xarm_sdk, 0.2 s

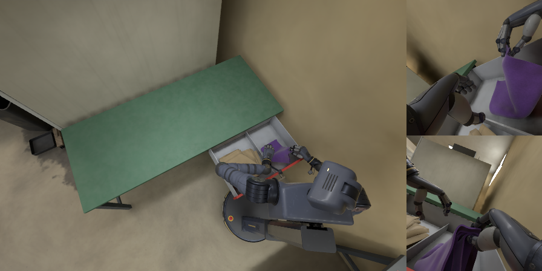R 441 -168 830, 37 65 -67, 59 39 71, 5, tips 17 37 125, 22 57 127, 4 57 125, -13 50 122, -28 51 109. L 419 -1 813, 42 -13 -90, -85 29 -44, 60, tips 15 -9 125, 21 -85 125, 4 -85 125, -13 -85 122, -28 -87 110. Base. Camera -49 484 2183, 38 2 -92, 8 -100 1
right.set_servo_cartesian([441.3, -167.6, 830.3, 133.4, -13.8, 137.5])
right.set_gripper_position(45)
right.move_thumb(16.8, 37.4, 124.8)
right.move_index(22.1, 57.5, 126.6)
right.move_middle(3.6, 57.5, 125.0)
right.move_ring(-12.7, 49.6, 121.8)
right.move_little(-27.6, 51.3, 109.1)
left.set_servo_cartesian([418.7, -1.4, 813.4, -153.9, 0.6, -108.5])
left.set_gripper_position(534)
left.move_thumb(14.7, -9.2, 124.8)
left.move_index(21.0, -84.5, 125.5)
left.move_middle(3.9, -84.5, 125.2)
left.move_ring(-12.6, -85.1, 121.7)
left.move_little(-27.8, -87.2, 109.5)
base.move(0.0, 0.0, 0.0)

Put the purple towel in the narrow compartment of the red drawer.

right.set_servo_cartesian([441.3, -167.6, 830.4, 133.3, -13.9, 137.5])
right.set_gripper_position(0)
right.move_thumb(17.2, 61.5, 114.9)
right.move_index(19.9, 41.5, 120.1)
right.move_middle(4.1, 50.8, 122.1)
right.move_little(-27.4, 51.8, 109.2)
left.set_servo_cartesian([433.6, -8.6, 807.3, -157.3, 0.8, -114.8])
left.set_gripper_position(540)
left.move_thumb(14.8, -9.5, 124.8)
left.move_index(21.0, -85.1, 125.5)
left.move_middle(4.0, -85.1, 125.2)
left.move_ring(-12.6, -85.6, 121.7)
left.move_little(-27.5, -86.3, 109.5)
base.move(0.2, 0.0, 0.0)
